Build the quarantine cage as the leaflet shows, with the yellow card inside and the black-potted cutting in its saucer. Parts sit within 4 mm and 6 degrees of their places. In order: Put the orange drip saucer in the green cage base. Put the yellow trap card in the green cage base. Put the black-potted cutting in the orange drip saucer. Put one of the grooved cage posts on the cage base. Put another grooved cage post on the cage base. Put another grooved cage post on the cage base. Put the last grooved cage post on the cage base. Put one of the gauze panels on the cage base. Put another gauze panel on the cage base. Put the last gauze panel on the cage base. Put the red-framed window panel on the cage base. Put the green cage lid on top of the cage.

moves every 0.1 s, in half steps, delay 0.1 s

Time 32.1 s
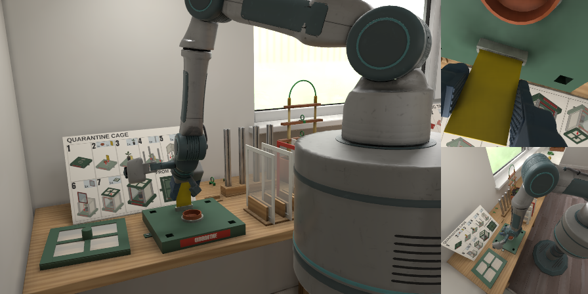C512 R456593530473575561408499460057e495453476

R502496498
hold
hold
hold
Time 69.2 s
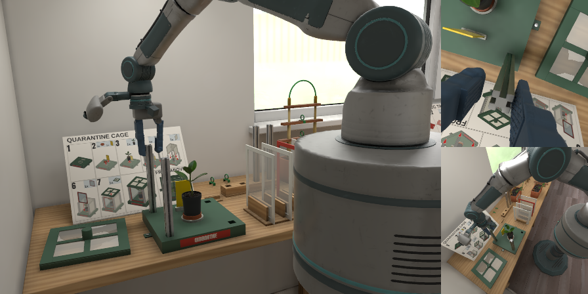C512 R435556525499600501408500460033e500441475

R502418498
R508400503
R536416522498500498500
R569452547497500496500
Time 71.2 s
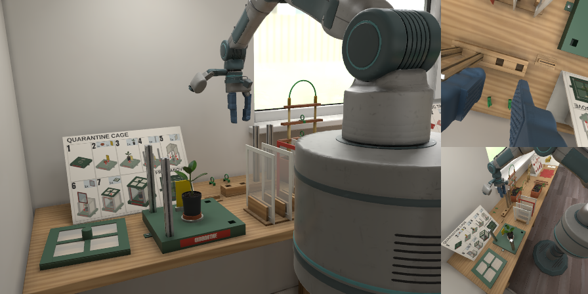C512 R512543585501600497408500461033e540439504

R576504555506500501500
R558504541506500501500
R532500520
hold
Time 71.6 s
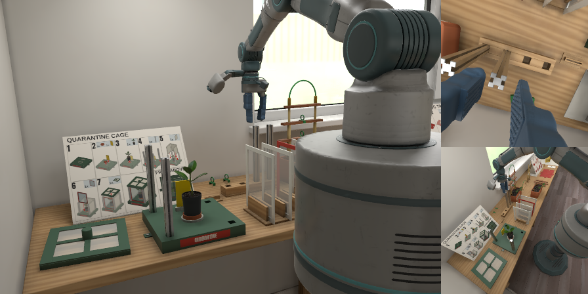C512 R526544596500600500408500460033e548444509

hold
R500496498
hold
hold
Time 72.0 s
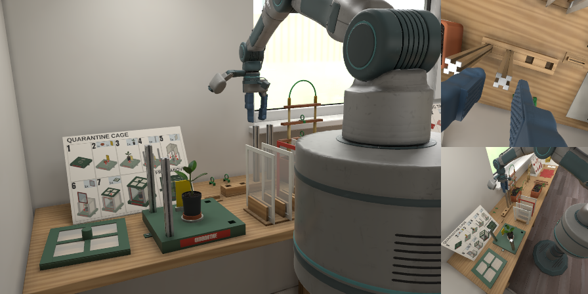C512 R526544596500600501408500460033e549445510

R502518496
R502538496
R504552497
R504548498
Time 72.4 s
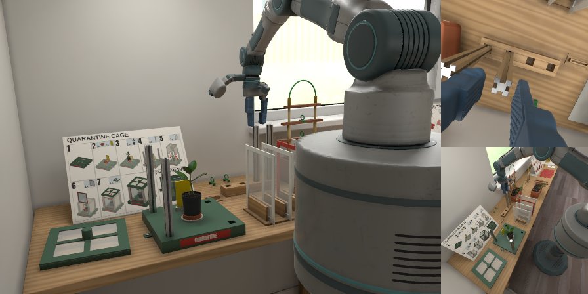C512 R526549596500600501408500460033e549447510

R508534499
R510518499
R508504499
hold
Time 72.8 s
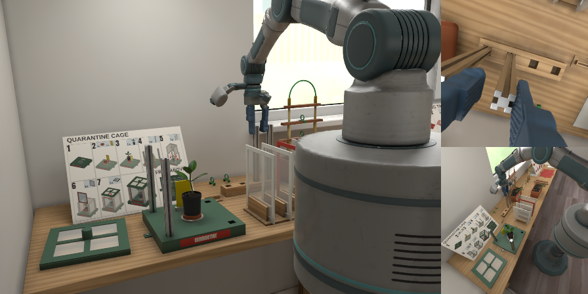C512 R527556597500600501408500460033e549451512

R502496498
R502496498500500500467
hold
hold
hold
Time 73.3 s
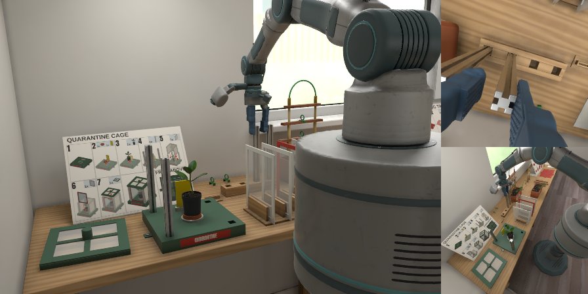C512 R527556597500600501408500460027e549451512

hold
hold
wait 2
R502466496
R500432496
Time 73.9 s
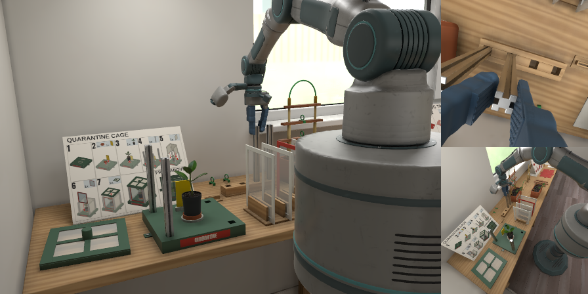C512 R527556597500600501408500460019e549451512

R495400489
R485398478
R459424457
R435462434
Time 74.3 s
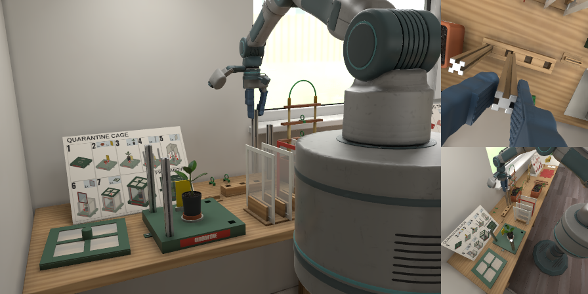C512 R525538594500600501408500460019e549441508

R421492418500502500500
R417500416
R420502414
R424504414
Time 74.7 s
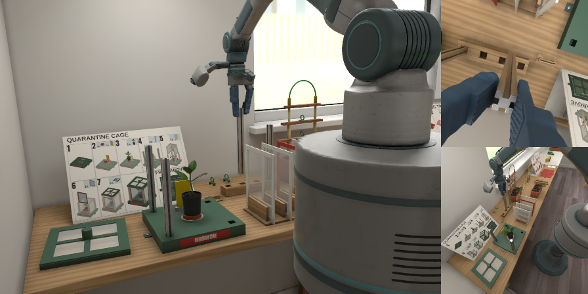C512 R509536579500600502408501461019e542430499

R430504409
R441504402
R454504394
R469504388
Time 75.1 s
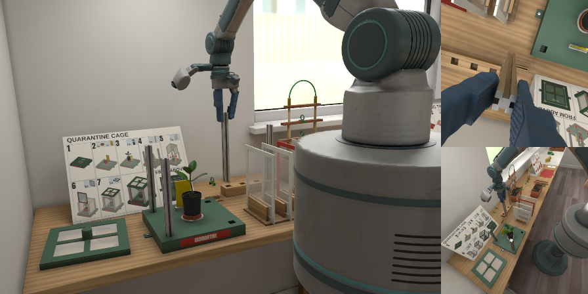C512 R495538560500600502408500461019e535422490

R486504383
R500504381
R512504383
R518504383498502500500
